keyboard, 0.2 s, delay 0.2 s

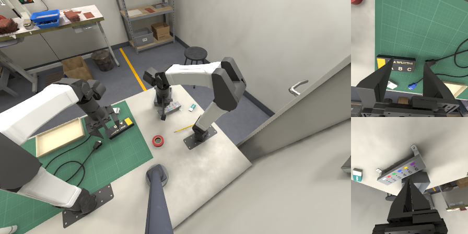R -63 554 426, -8 93 35, -98 -2 -18, 3. L -309 521 244, 0 100 -6, -82 -3 -58, 75. Camera 632, 0 84 54, 100 0 0

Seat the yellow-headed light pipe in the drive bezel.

R> x2
